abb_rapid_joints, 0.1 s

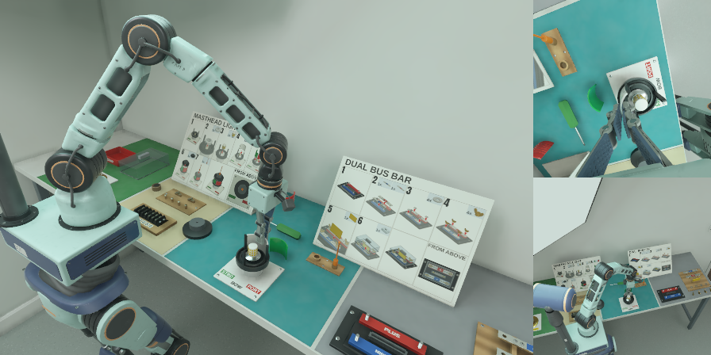R joints 57 31 -4 106 7 47 -147, 277 -387 106, 2 8 -100, -99 13 -1, 4. Torso joints 400. Base. Camera -367 -749 712, 76 42 -49, 51 -86 4
MoveAbsJ [56.6,30.5,-3.6,106.2,6.8,47.2,-147.3], vmax, fine, tool0;
g_MoveTo 4.2;
Set_torso [399.9];
Set_base [0.0,0.0,0.0];

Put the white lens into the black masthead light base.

MoveAbsJ [56.2,31.0,-3.7,106.1,6.5,47.2,-147.0], vmax, fine, tool0;
g_MoveTo 0.2;
Set_base [0.0,0.1,0.0];
